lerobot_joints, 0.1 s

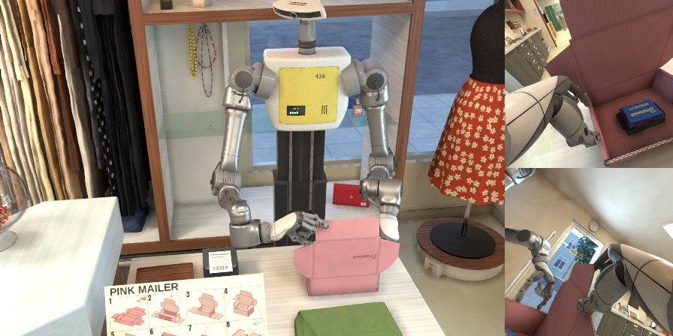R joints 21 13 -5 89 107 -75 -71, 574 -22 241, 1 86 -52, 7 52 85, 38, tips 12 13 134, 15 87 135, 6 47 80, -10 43 71. L joints -6 13 -20 117 7 -66 36, 497 184 91, 2 -34 -94, -99 -12 2, 37, tips 13 -13 133, 17 -86 135, 7 -47 76, -11 -44 68. Torso joints 920. Base. Camera 1850 -230 1118, -89 1 -45, 2 100 -3
{"right_j1.pos": 20.5, "right_j2.pos": 12.9, "right_j3.pos": -5.0, "right_j4.pos": 88.5, "right_j5.pos": 107.1, "right_j6.pos": -75.0, "right_j7.pos": -71.1, "right_grip.pos": 37, "right_thumb_x.pos": 12.4, "right_thumb_y.pos": 12.8, "right_thumb_z.pos": 134.1, "right_index_x.pos": 15.1, "right_index_y.pos": 87.4, "right_index_z.pos": 135.4, "right_middle_x.pos": 6.4, "right_middle_y.pos": 47.3, "right_middle_z.pos": 80.0, "right_ring_x.pos": -10.2, "right_ring_y.pos": 43.2, "right_ring_z.pos": 71.3, "left_j1.pos": -6.3, "left_j2.pos": 13.1, "left_j3.pos": -19.9, "left_j4.pos": 116.9, "left_j5.pos": 7.3, "left_j6.pos": -66.1, "left_j7.pos": 36.3, "left_grip.pos": 36, "left_thumb_x.pos": 12.5, "left_thumb_y.pos": -13.2, "left_thumb_z.pos": 133.5, "left_index_x.pos": 16.8, "left_index_y.pos": -85.6, "left_index_z.pos": 134.8, "left_middle_x.pos": 6.8, "left_middle_y.pos": -47.4, "left_middle_z.pos": 76.1, "left_ring_x.pos": -10.7, "left_ring_y.pos": -44.3, "left_ring_z.pos": 67.6, "t1.pos": 920.2, "forward.pos": 0.0, "left.pos": 0.0, "turn_left.pos": 0.0}

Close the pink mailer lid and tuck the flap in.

{"right_j1.pos": 22.4, "right_j2.pos": 13.9, "right_j3.pos": -6.3, "right_j4.pos": 88.3, "right_j5.pos": 106.4, "right_j6.pos": -78.7, "right_j7.pos": -76.7, "right_grip.pos": 20, "right_thumb_x.pos": 12.9, "right_thumb_y.pos": 24.5, "right_thumb_z.pos": 133.1, "right_index_x.pos": 17.2, "right_index_y.pos": 75.4, "right_index_z.pos": 134.4, "right_middle_x.pos": 6.4, "right_middle_y.pos": 47.2, "right_middle_z.pos": 77.0, "right_ring_x.pos": -10.7, "right_ring_y.pos": 43.6, "right_ring_z.pos": 68.8, "left_j1.pos": -6.6, "left_j2.pos": 12.8, "left_j3.pos": -20.1, "left_j4.pos": 115.3, "left_j5.pos": 7.0, "left_j6.pos": -64.9, "left_j7.pos": 36.1, "left_grip.pos": 36, "left_thumb_x.pos": 12.5, "left_thumb_y.pos": -13.7, "left_thumb_z.pos": 134.1, "left_index_x.pos": 16.0, "left_index_y.pos": -85.8, "left_index_z.pos": 135.1, "left_middle_x.pos": 6.8, "left_middle_y.pos": -47.2, "left_middle_z.pos": 77.3, "left_ring_x.pos": -10.7, "left_ring_y.pos": -43.4, "left_ring_z.pos": 68.9, "t1.pos": 919.3, "forward.pos": 0.0, "left.pos": -0.1, "turn_left.pos": 0.0}
